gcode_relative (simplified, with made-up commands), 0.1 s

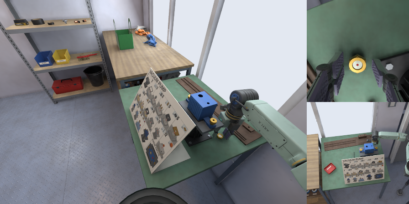R 610 -345 27, 0 0 -100, -4 100 0, 48. Base. Head 0 42. Camera 240 0 586, 74 0 -67, 0 -100 0

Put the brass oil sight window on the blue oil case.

G91 G1 X0.0 Y0.0 Z0.0 A0.0 B0.0 C0.0 S8.2
